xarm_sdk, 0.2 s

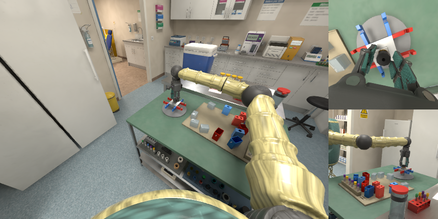R 872 -261 121, 0 -1 -100, 99 11 0, 46. Base. Head -12 40. Camera 133 -18 642, 75 -15 -64, -20 -98 0
arm.set_servo_cartesian([872.3, -261.1, 120.8, -179.9, 0.5, 96.2])
arm.set_gripper_position(349)
base.move(0.0, 0.0, 0.0)
head.move(-11.5, 39.8)

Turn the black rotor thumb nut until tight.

arm.set_servo_cartesian([873.1, -261.5, 119.1, -179.6, 0.3, 121.4])
base.move(-0.2, 0.0, 0.0)
head.move(-11.4, 39.8)
